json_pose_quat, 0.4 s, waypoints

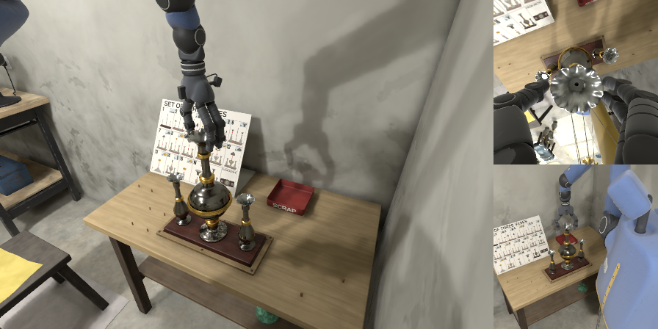R 276 -703 1130, -2 1 -100, -100 -7 2, 95, tips 0 -59 177, 15 58 178, -15 58 178. Base. Camera -375 -378 1493, 67 -50 -54, -61 -79 -2
{"arm": {"position": [0.276, -0.703, 1.130], "rotation": [0.005, 0.732, -0.681, -0.010], "gripper": 0.095, "thumb": [0.000, -0.059, 0.177], "index": [0.015, 0.058, 0.178], "middle": [-0.015, 0.058, 0.178]}, "base": [0.000, 0.000, 0.000]}

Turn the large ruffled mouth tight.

{"arm": {"position": [0.276, -0.702, 1.138], "rotation": [0.004, 0.941, -0.339, -0.009], "thumb": [0.000, -0.060, 0.177]}, "base": [0.000, 0.000, 0.001]}
